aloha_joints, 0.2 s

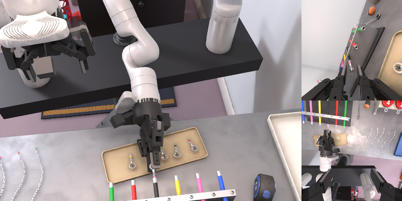R joints -10 14 -44 74 10 95 148, 421 -185 1155, 0 0 -100, 0 -100 0, 85. L joints 102 74 56 123 -51 -37 36, 521 -30 897, 98 -12 -14, -17 -32 -93, 25. Camera 836 -104 1609, -56 13 -82, 23 97 -1
[1.782, 1.294, 0.973, 2.151, -0.889, -0.641, 0.631, 0.29, -0.180, 0.253, -0.765, 1.293, 0.174, 1.663, 2.590, 1.00]

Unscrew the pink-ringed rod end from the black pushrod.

[1.786, 1.301, 0.982, 2.156, -0.868, -0.643, 0.801, 0.10, -0.180, 0.252, -0.765, 1.293, 0.174, 1.663, 2.590, 1.00]
